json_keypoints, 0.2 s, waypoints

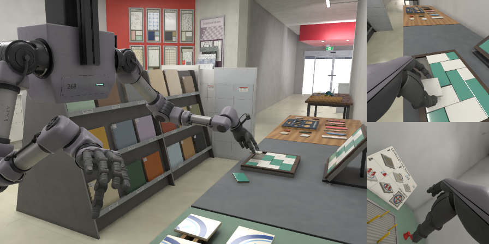R 546 -352 224, 57 -55 -61, 69 -8 72, 96, tips 15 -12 123, 26 105 124, 5 106 125, -16 106 122, -40 102 103. L 487 658 69, 57 -11 -81, 12 -97 22, 28, tips 14 -16 124, 23 -73 125, 5 -45 63, -12 -43 55, -28 -40 51. Base. Camera 946 -717 467, -53 83 -18, 84 54 1
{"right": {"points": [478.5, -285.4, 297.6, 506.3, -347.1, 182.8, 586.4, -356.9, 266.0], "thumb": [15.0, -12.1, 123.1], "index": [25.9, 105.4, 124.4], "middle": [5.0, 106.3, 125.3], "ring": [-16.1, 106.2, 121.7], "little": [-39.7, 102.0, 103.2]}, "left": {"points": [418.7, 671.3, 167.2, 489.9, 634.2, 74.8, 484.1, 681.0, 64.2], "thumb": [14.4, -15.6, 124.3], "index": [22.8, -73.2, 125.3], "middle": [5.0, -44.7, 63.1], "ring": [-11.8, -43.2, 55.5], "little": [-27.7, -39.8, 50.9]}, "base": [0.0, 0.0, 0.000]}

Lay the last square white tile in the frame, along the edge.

{"right": {"points": [478.5, -285.7, 297.7, 506.2, -347.4, 182.9, 586.4, -357.2, 266.1]}, "left": {"points": [414.9, 690.7, 160.6, 487.0, 666.4, 66.3, 480.5, 698.1, 59.0], "thumb": [16.3, -29.4, 122.2], "index": [21.8, -60.3, 122.5], "ring": [-11.6, -43.2, 55.5], "little": [-27.5, -39.9, 50.8]}}
